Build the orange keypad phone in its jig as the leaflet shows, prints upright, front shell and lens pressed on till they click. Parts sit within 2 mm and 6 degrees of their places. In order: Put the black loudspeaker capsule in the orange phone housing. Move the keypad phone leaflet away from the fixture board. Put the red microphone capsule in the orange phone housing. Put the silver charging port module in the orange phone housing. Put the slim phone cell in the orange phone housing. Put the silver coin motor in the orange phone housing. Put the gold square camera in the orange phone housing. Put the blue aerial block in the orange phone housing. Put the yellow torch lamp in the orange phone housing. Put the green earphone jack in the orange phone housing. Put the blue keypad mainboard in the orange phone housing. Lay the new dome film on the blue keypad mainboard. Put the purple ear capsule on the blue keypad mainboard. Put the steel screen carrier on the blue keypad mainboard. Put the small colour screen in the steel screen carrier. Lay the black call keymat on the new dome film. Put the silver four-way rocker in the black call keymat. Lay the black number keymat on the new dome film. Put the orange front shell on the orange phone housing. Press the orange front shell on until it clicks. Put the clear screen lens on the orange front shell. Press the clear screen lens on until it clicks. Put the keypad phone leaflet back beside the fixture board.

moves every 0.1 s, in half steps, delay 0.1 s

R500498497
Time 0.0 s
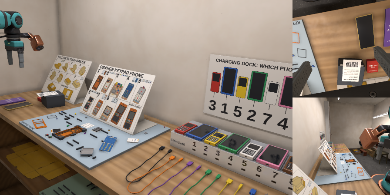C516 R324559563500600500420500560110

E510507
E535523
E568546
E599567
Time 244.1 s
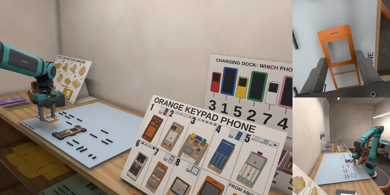C516 R385612512499600500452500412050

R581498460499380498500
R581498459500380498500
R583502458500382498500
R586508458498384498500
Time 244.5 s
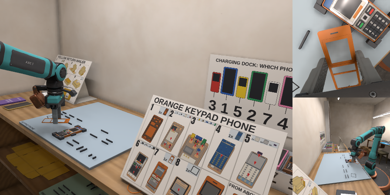C516 R399612506499600501520501402050

R580520460499402497500
R569530466499428497500
R546528475498458499500
R525518486499480499500
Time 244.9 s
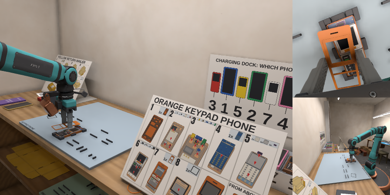C516 R412614500499600501570501429050

hold
hold
hold
hold
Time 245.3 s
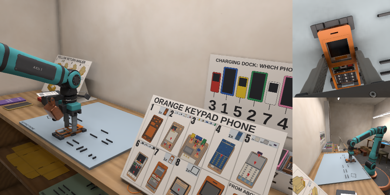C516 R415617498500600500576500435050

hold
hold
R498498501
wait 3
R499508498
R497516500
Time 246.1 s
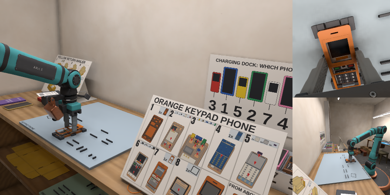C516 R415617498500600500576500435050

R497516500
hold
R499502498
R499500498502500499510
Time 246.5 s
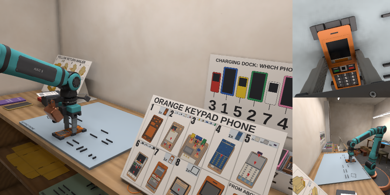C516 R415619498500600500576500435050

R499498498502500499505
hold
R500498497500500500500
hold
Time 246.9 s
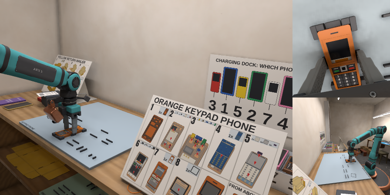C516 R415620498501600500576500435055

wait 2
R500496500
R500492500
R499488498
R499484498
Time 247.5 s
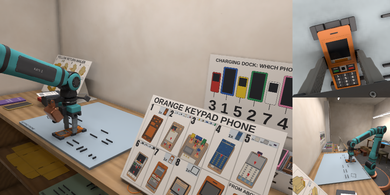C516 R415619498500600500576500435055

R499486498
hold
hold
hold
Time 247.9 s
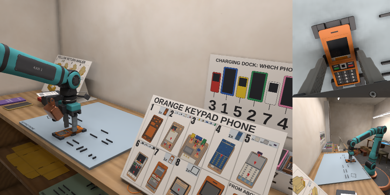C516 R415617498500600500576500435055

R499498498500500500479
hold
hold
hold
hold
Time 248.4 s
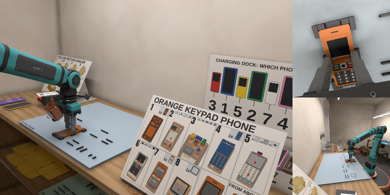C516 R415617498500600500576500435034

R500502497
R502504499
R502506499
R500504500
R499504498
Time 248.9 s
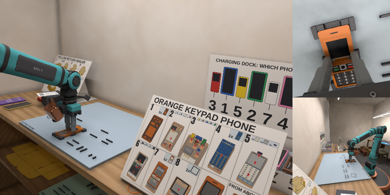C516 R415618498500600500576500435034

R499504498
R499506498
R499510498
R499512498
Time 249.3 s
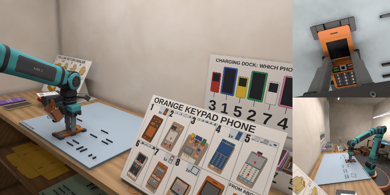C516 R415619498500600500576500435034

R499514498
R499518498
R499520498
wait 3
R499512498
R499506498
R499500498
R499494498
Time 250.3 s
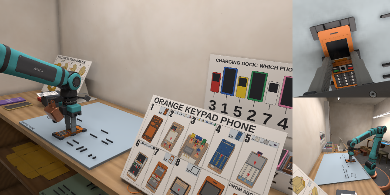C516 R415619498500600500576500435034

R499488498
R499482498
R499478498
R499478498
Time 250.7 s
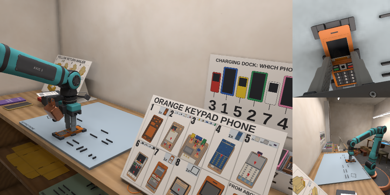C516 R415617498500600500576500435034

R499484498
hold
hold
hold
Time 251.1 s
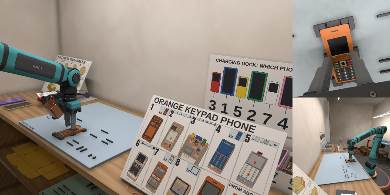C516 R415615498500600500576500435034

R480488520500502500520
R459480545500506500500
R434480574500512500500
R420484594500516500500
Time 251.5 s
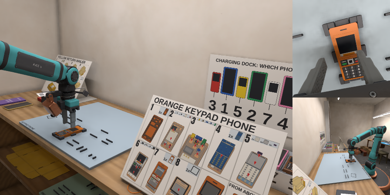C516 R411613503501600500575500434054

R410490603501520501500
R405494606501524501500
R405496606501526501500
R405498606501526501500
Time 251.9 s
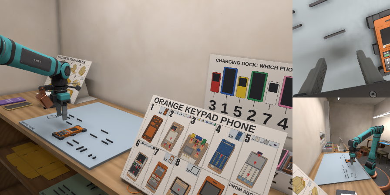C516 R397612520501600500566499425054

R406502607502524501500
R409506602502522501500
R424516586502518501500
R441524564
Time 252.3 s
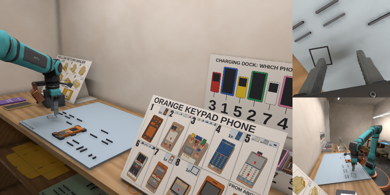C516 R381613538501600500556499417054

R465520539501506503500
hold
hold
R498498499502500501500
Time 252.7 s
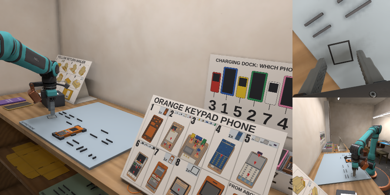C516 R376616544500600499552499415054

hold
hold
R502508497
R504520493
R504528493
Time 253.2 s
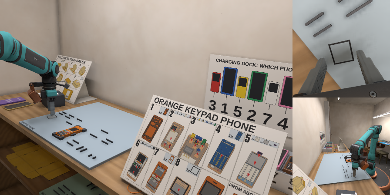C516 R375616544500600500552500415054

R503528495
R502520497
R501512498
R499506497
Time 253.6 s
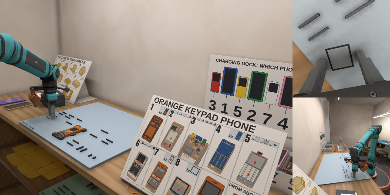C516 R376621544500600500552500415054

hold
R499500497
hold
R501500498500500500485
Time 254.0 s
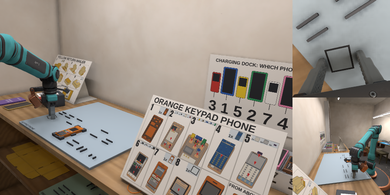C516 R376622544500600500552500415054

hold
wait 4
R499496497
R502490497
R509470489
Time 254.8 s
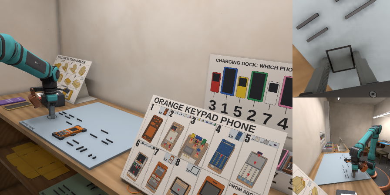C516 R376622544500600500552500415042

R521450478500498500500
R545442450500492500500
R571446424500488500500
R594464401500482500500
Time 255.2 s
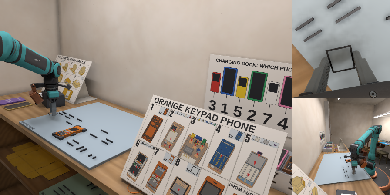C516 R380615539500600500554500416042

R605480389500476500500
R610492384500472500500
R611498383501472498500
R610502386500472497500
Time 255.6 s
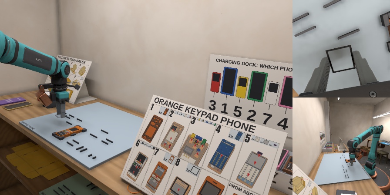C516 R398612522499600500565501424042

R603508391500474497500
R586520408499480499500
R564528431499488499500
R538524458
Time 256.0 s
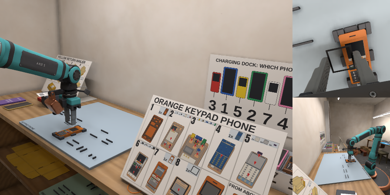C516 R414614505499600501575501434042

hold
R506504492
hold
hold
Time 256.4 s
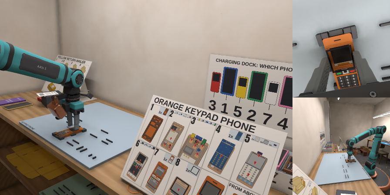C516 R417616501500600500576501435042

hold
R499506498
R499512498
R499514498
hold
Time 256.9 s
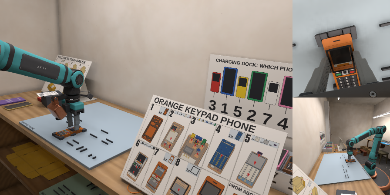C516 R417617501500600500576500435042

hold
R500500497500500500505
hold
hold
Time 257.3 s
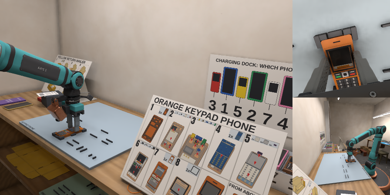C516 R417619501500600500576500435047

R500498500
hold
R499496498
R499492498
R499488498
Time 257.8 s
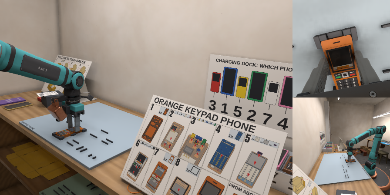C516 R418619501500600500576500435047

R499486498
R499486498
R499486498
hold
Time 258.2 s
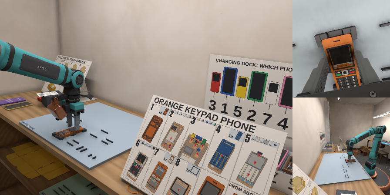C516 R417617501500600500576500435047

hold
hold
hold
R500498497500500500474
